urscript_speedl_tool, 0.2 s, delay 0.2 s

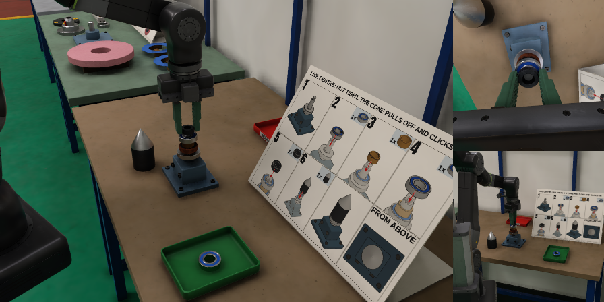R -84 453 863, 0 100 0, 94 0 34, 29. Base. Camera 595, 0 51 86, 100 0 0

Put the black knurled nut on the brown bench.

speedl(in_tool([0.000, 0.000, 0.000, 0.00, 0.00, -1.90]), a=5)
rq_move(255)
set_base([0.000, 0.000, 0.00])
